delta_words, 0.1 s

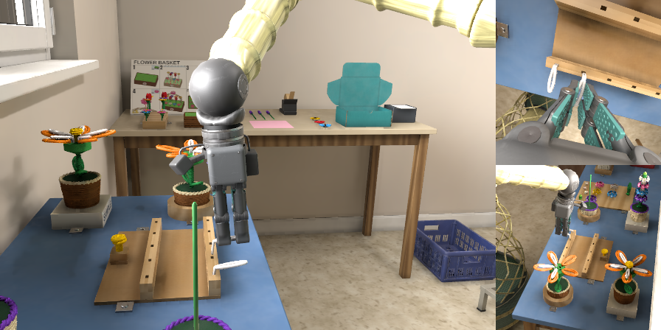R -19 300 668, 10 100 0, -11 2 99, 11. Camera 377, 1 27 96, 100 -2 0

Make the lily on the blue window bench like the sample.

R left 5 up 35 away 11 cw 7 close 11
